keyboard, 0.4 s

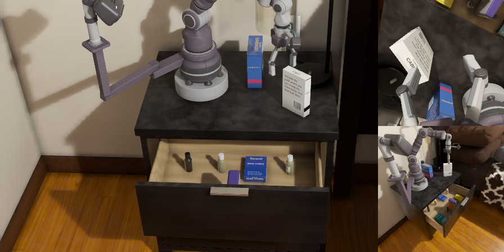R 186 968 1491, 1 100 -2, -85 0 -53, 61. Camera 1397, -5 61 79, 100 8 0

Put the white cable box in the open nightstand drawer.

> d30 f12 w20 i1 q7 j1
